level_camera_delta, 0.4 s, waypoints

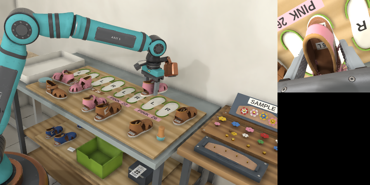R 96 576 1173, -1 100 0, -63 0 78, 59. Base. Camera 675, 3 45 89, 100 -7 0

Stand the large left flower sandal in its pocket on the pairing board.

R508549510501475499496 B500500500
